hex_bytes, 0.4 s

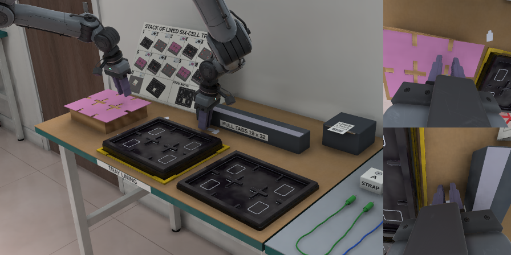R -4 710 1531, -18 98 11, 51 0 86, 15. L -285 629 1682, 15 98 15, 71 0 -71, 24. Base. Camera 732, -3 42 90, 100 7 0

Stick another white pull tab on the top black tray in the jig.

7C086E8188055D27EEC27800800800800800800BF6800800800
